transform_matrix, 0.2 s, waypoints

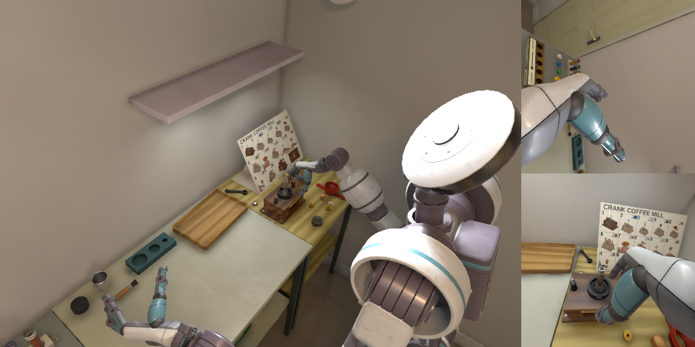R 627 -334 943, 14 36 -92, 95 -31 2, 53, tips 21 8 153, 21 108 155, 9 55 93. L 541 543 1251, 88 -47 11, -48 -80 36, 119, tips 21 14 152, 30 -130 154, 6 -130 154. Base. Camera 38 754 2001, 46 -63 -63, -79 -62 4
right matrix: 0.281 0.949 0.142 0.627 0.879 -0.314 0.360 -0.334 0.386 0.023 -0.922 0.943; gripper: 0.053; thumb: 0.021 0.008 0.153; index: 0.021 0.108 0.155; middle: 0.009 0.055 0.093
left matrix: 0.080 -0.475 0.876 0.541 0.364 -0.804 -0.469 0.543 0.928 0.357 0.108 1.251; gripper: 0.119; thumb: 0.021 0.014 0.152; index: 0.030 -0.130 0.154; middle: 0.006 -0.130 0.154
base: 0.000 0.000 0.000

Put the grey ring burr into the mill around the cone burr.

right matrix: -0.015 1.000 0.008 0.538 0.924 0.011 0.383 -0.347 0.383 0.013 -0.924 0.914; gripper: 0.044; thumb: 0.021 0.014 0.153; index: 0.021 0.102 0.155; middle: 0.008 0.055 0.093
left matrix: 0.080 -0.473 0.878 0.540 0.363 -0.806 -0.467 0.543 0.928 0.356 0.107 1.252
